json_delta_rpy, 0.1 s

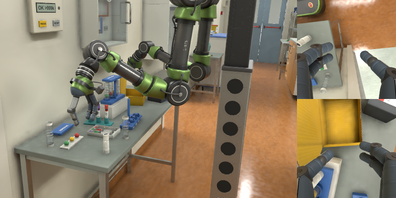R 500 -348 180, 11 -36 -93, -96 -26 -1, 47, tips 0 -33 146, 12 32 147, -12 32 147. L 364 490 222, 0 0 -100, 21 98 0, 50, tips 0 35 146, 12 -33 146, -12 -33 146. Base. Camera -166 1354 593, 31 -91 -28, -94 -33 3

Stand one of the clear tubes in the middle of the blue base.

{"right": {"position": {"x": 14.7, "y": 11.0, "z": 10.2}, "rotation": {"roll": -1.9, "pitch": -1.2, "yaw": 1.3}}}
